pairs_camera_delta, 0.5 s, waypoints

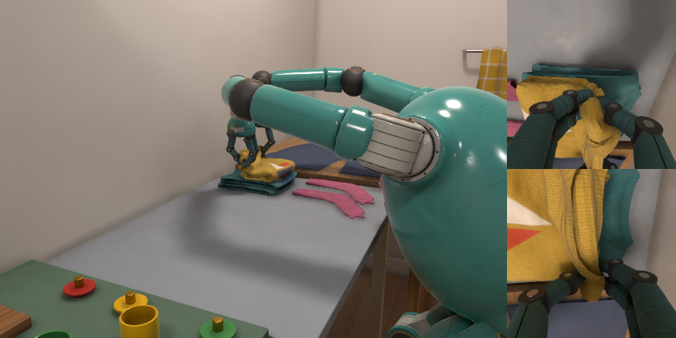R 17 -59 1491, -5 95 30, -90 -17 39, 4, tips 0 -13 144, 12 9 145, -12 7 146. L -30 -22 1363, 7 91 40, -90 -12 42, 2, tips 0 12 144, 12 -6 145, -12 -8 147. Base. Camera 425, -1 -97 -26

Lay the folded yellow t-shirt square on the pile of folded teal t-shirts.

R: position x=-6 y=+10 z=+6 rotation rx=-0.8 ry=+0.3 rz=-1.5 grip=-4 thumb thumb_x=+0 thumb_y=+25 thumb_z=-14 index index_x=+0 index_y=-19 index_z=-9 middle middle_x=+0 middle_y=-22 middle_z=-12 | L: position x=-5 y=+10 z=+4 rotation rx=-0.7 ry=+0.3 rz=-1.3 grip=-2 thumb thumb_x=+0 thumb_y=-26 thumb_z=-15 index index_x=+0 index_y=+19 index_z=-11 middle middle_x=+0 middle_y=+23 middle_z=-12 | base forward=+0 left=+0 turn_left=+0.0
